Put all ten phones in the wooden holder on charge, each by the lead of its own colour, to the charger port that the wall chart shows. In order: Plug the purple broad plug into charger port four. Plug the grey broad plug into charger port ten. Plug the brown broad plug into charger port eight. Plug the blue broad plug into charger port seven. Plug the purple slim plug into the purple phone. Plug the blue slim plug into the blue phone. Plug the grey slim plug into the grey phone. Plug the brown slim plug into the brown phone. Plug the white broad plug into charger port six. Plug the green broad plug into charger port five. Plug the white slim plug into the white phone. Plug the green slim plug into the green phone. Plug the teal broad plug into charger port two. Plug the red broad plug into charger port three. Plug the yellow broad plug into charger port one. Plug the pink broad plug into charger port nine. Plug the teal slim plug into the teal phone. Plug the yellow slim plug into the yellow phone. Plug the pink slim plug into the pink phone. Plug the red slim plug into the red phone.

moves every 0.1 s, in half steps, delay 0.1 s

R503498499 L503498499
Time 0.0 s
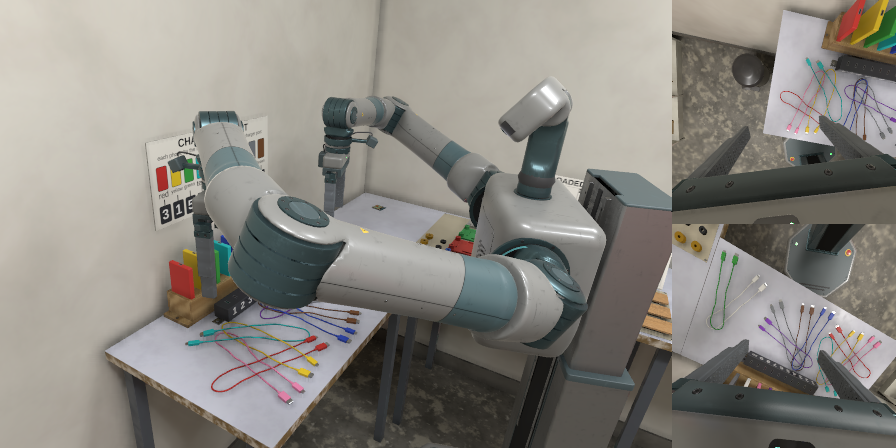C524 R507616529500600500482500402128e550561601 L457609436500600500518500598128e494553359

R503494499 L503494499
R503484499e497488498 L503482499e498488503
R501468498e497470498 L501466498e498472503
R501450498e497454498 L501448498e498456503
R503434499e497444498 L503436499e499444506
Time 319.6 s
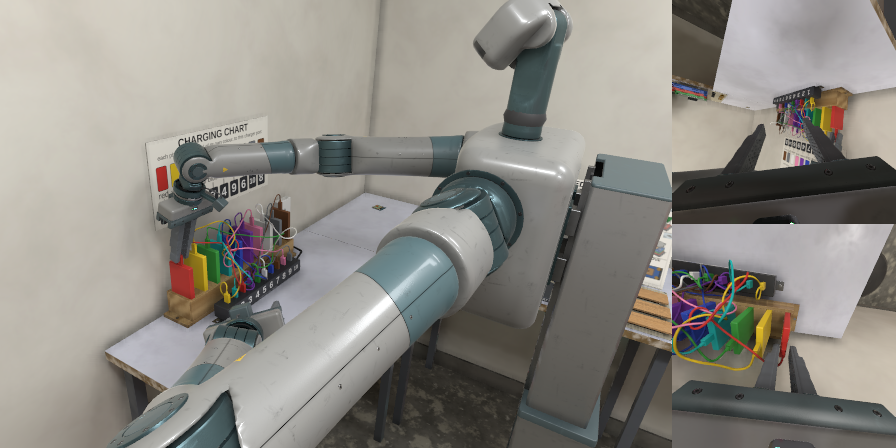C524 R413637499476596514450500414018e507573526 L471633442498539592405528486070e482570305

R505490499
R508480498
R515462495
R523442488
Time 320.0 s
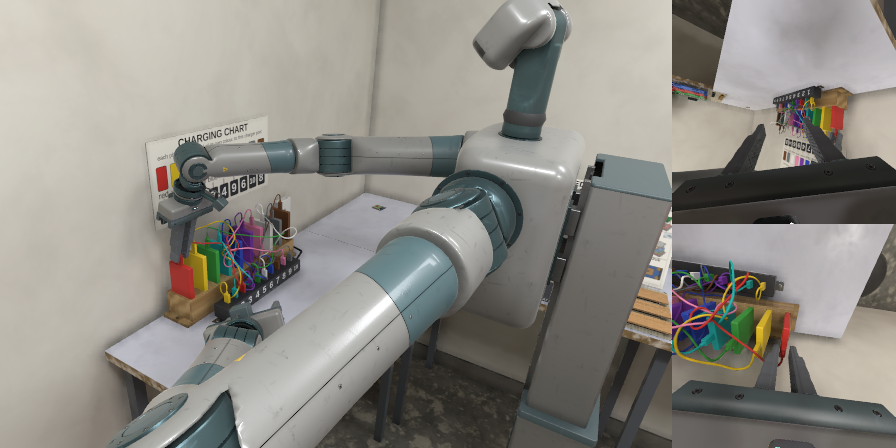C524 R413636499476596514450500414018e507573526 L471633442498539592405528486070e482570305

R543432479
R569432467
R589442469
R598456484e525496559
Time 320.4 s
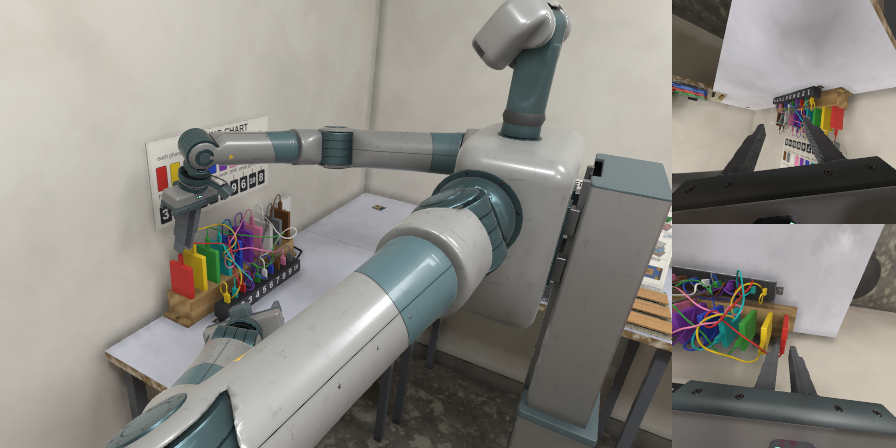C524 R418627496475596514450500414018e508568531 L471633442498539592405528486070e482570305

R595466517e534502572
R585470556e540504580
R573472581e548498587
R564474592
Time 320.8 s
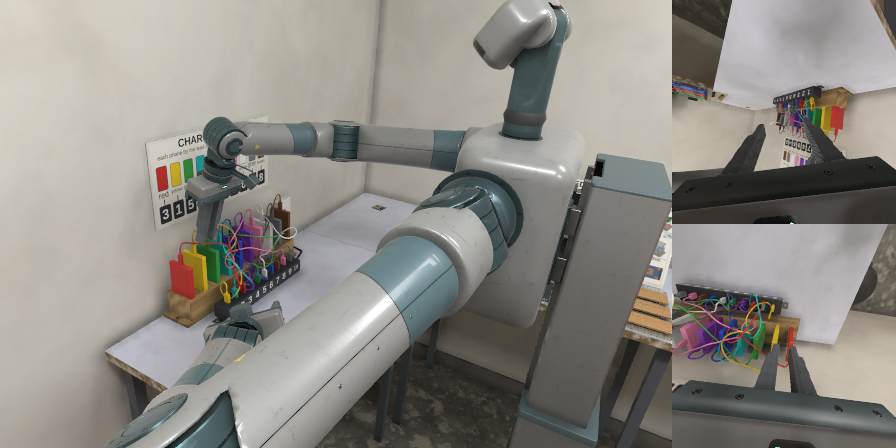C524 R433620498475596514450500414018e515567546 L471633442498539592405528486070e482570305

R552478585
R538482565
R525488541
R515492521
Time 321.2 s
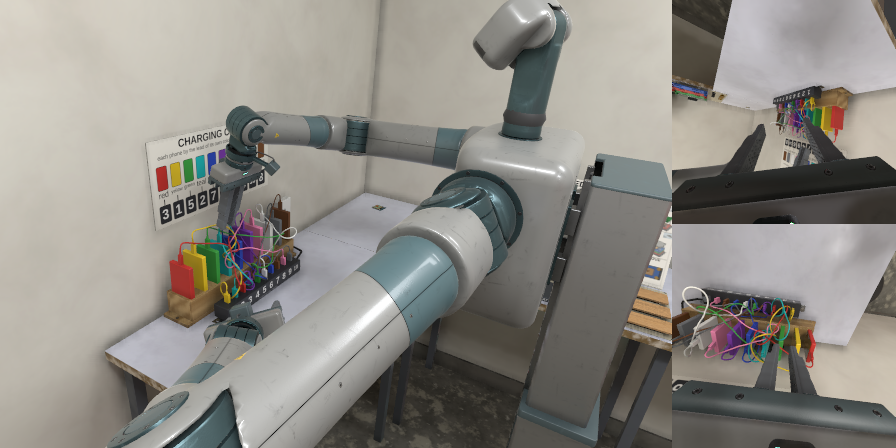C524 R440617510475596514450500414018e521566555 L471633443498539592405528486070e482570305

R508496510
hold
hold
hold
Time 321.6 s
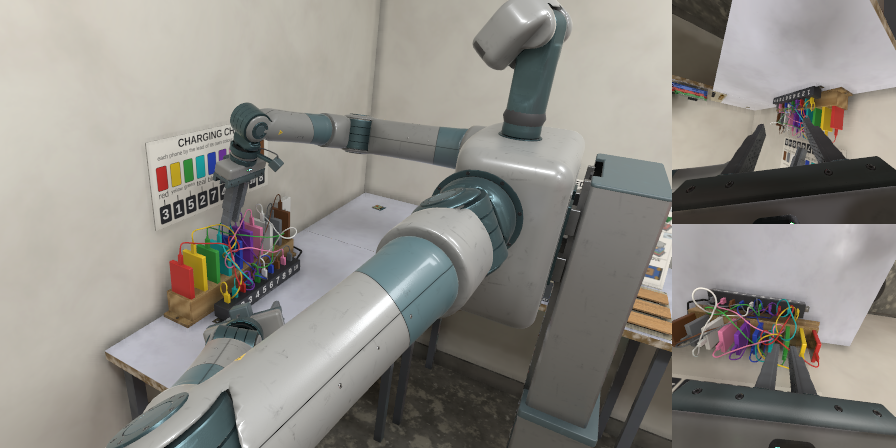C524 R442616512476596514450500414018e522566557 L471633442498539592405528486070e482570305

hold
R519500500502500501500
R538504499502500504500
R572510501505500508500
R601516503507500511500
